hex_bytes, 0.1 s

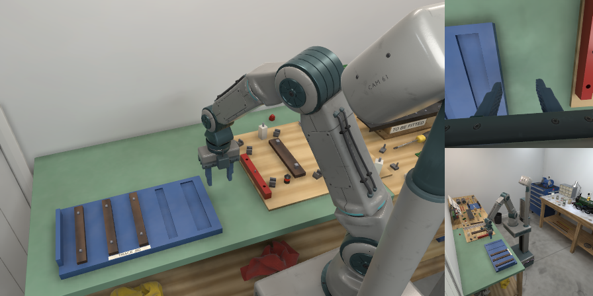R -18 762 797, 0 100 0, 94 0 33, 52. Camera 846, -1 63 78, 100 1 0

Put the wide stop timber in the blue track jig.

83892D803800800800870
